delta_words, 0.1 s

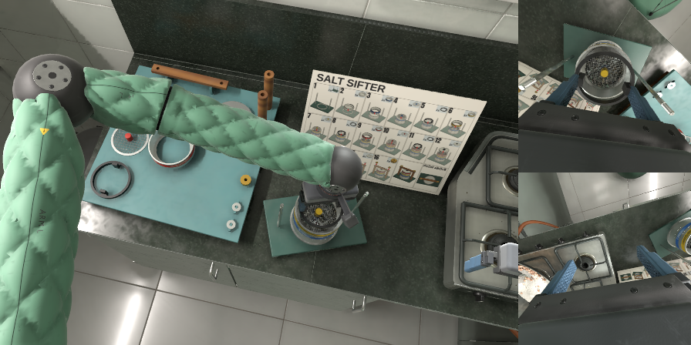R 465 784 109, 0 100 0, -97 0 24, 110. L 152 911 291, 0 100 0, -99 0 -14, 89. Camera 1088, 0 93 38, 100 0 0

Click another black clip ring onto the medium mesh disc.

R right 0 L down 3 close 10
